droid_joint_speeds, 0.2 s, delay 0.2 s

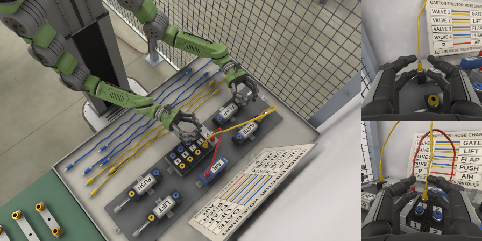R joints -28 0 5 79 34 20 40, 628 43 118, 95 29 13, 28 -95 10, 21, tips 18 -18 146, 18 19 146, -18 19 147, -18 -18 146. L joints 27 -2 24 65 107 -49 4, 672 307 118, 97 -26 0, -26 -96 -5, 21, tips 19 19 146, 18 -18 146, -18 -18 146, -18 18 146. Torso joints 750. Base. Camera 881 -294 1159, -29 28 -91, 67 74 1

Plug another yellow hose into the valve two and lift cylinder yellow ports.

[0.06, -0.29, 0.11, 0.47, -0.74, -0.74, 0.51, 0.84, 0.000, 0.000, 0.000, 0.000, 0.000, 0.000, 0.000, 0.000, 0.000, 0.000, 0.000, 0.000, 0.20, -0.32, 0.33, 0.32, -0.54, -0.56, 0.52, 0.84, 0.000, 0.000, 0.000, 0.000, 0.000, 0.000, 0.000, 0.000, 0.000, 0.000, 0.000, 0.000, 0.000, 0.000, 0.000, 0.00]
